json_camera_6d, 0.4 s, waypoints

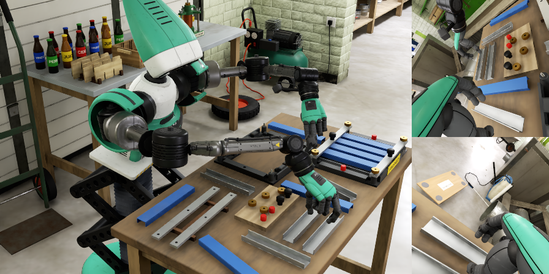R 323 217 1489, -1 89 46, 81 27 -52, 44, tips 15 17 125, 24 76 126, 6 76 125, -10 40 67, -21 39 60. L 345 14 1738, 17 91 37, 8 -38 92, 44, tips 15 -18 124, 23 -76 126, 6 -76 125, -10 -40 66, -22 -39 60. Base. Camera 940, 0 -89 -45
{"right": {"position": [0.323, 0.217, 1.489], "rotation": [0.584, -0.367, 0.724, 0.812, 0.270, -0.518], "gripper": 0.044, "thumb": [0.015, 0.017, 0.125], "index": [0.024, 0.076, 0.126], "middle": [0.006, 0.076, 0.125], "ring": [-0.010, 0.040, 0.067], "little": [-0.021, 0.039, 0.060]}, "left": {"position": [0.345, 0.014, 1.738], "rotation": [-0.981, 0.131, 0.141, 0.081, -0.383, 0.920], "gripper": 0.044, "thumb": [0.015, -0.018, 0.124], "index": [0.023, -0.076, 0.126], "middle": [0.006, -0.076, 0.125], "ring": [-0.010, -0.040, 0.066], "little": [-0.022, -0.039, 0.060]}, "base": [0.000, 0.000, 0.000]}

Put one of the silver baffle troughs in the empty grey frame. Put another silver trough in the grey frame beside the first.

{"right": {"position": [0.342, 0.243, 1.497], "rotation": [0.595, -0.364, 0.717, 0.804, 0.262, -0.534], "gripper": 0.044, "thumb": [0.015, 0.017, 0.125], "index": [0.024, 0.076, 0.126], "middle": [0.006, 0.076, 0.125], "ring": [-0.010, 0.040, 0.067], "little": [-0.021, 0.039, 0.060]}, "left": {"position": [0.366, 0.057, 1.728], "rotation": [-0.904, 0.052, 0.425, 0.379, -0.367, 0.850], "gripper": 0.044, "thumb": [0.015, -0.017, 0.125], "index": [0.023, -0.076, 0.126], "middle": [0.006, -0.076, 0.125], "ring": [-0.010, -0.040, 0.067], "little": [-0.021, -0.039, 0.060]}, "base": [0.000, 0.000, 0.000]}
